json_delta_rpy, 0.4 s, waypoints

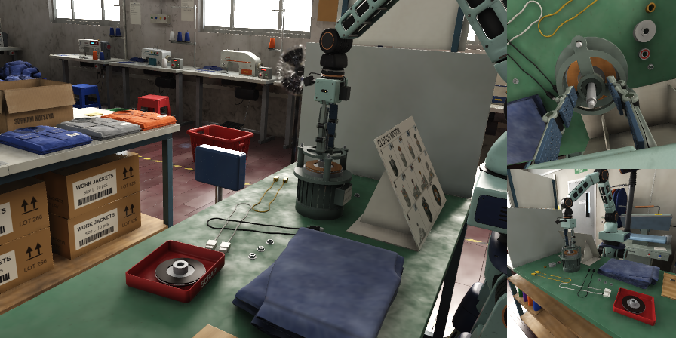R 508 -109 211, 0 0 -100, 0 -100 0, 56. Base. Camera 64 1067 520, 48 -82 -31, -86 -51 5

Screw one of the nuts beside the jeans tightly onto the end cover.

{"arm": {"position": {"x": 0.0, "y": 0.0, "z": 16.0}, "rotation": {"roll": -0.1, "pitch": 0.0, "yaw": -0.4}, "grip": 0.44}, "base": {"forward": 0.0, "left": -0.3, "turn_left": 0.0}}
